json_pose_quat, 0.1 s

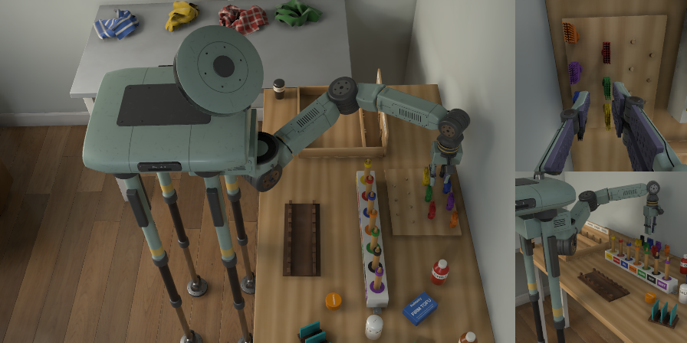R 795 2 152, -1 0 -100, -100 4 1, 30. Base. Camera 363 -1213 1680, -8 63 -77, 100 3 -7
{"arm": {"position": [0.795, 0.002, 0.152], "rotation": [0.005, 0.692, -0.722, -0.004], "gripper": 0.030}, "base": [0.000, 0.000, 0.000]}

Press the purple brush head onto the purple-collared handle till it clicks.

{"arm": {"position": [0.827, -0.010, 0.126], "rotation": [0.002, 0.689, -0.725, 0.001]}}
